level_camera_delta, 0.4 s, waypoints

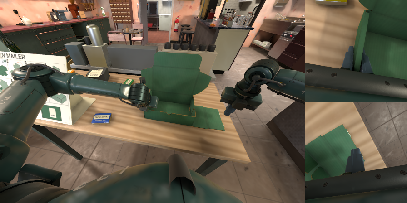R 337 349 302, 8 99 10, 88 -2 -48, 0. L -21 385 389, 12 81 58, 98 0 -20, 14. Base. Head 11 43. Camera 410, 0 68 73, 100 0 0

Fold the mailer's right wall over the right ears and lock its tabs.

R522529509500471492500 L500506500501500500500 B500500500
